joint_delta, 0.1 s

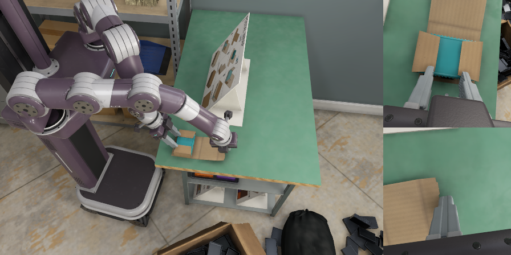R joints -14 88 -11 60 30 31 73, 611 11 38, 17 31 -94, 97 9 20, 0. L joints -43 56 24 106 42 -36 7, 399 -8 37, 53 5 -85, 8 -100 -1, 44. Torso joints 795. Base. Camera 649 -587 1035, -17 54 -83, 96 26 -2

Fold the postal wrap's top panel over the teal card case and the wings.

R503558487416471539533500 L505506500493495502500501 B500500500
